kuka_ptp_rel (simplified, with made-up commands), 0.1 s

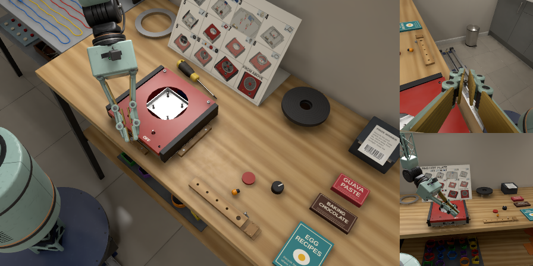R joints 58 31 140 -60 59 -9, 22 -457 123, -80 -12 -58, -14 99 -1, 9. Torso joints 75. Base. Camera -534 -585 947, 54 -6 -84, -12 -99 0

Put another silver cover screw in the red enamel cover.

PTP_REL {A1 -2.98, A2 0.93, A3 0.41, A4 0.02, A5 1.32, A6 1.56}
GRIP(0.0)
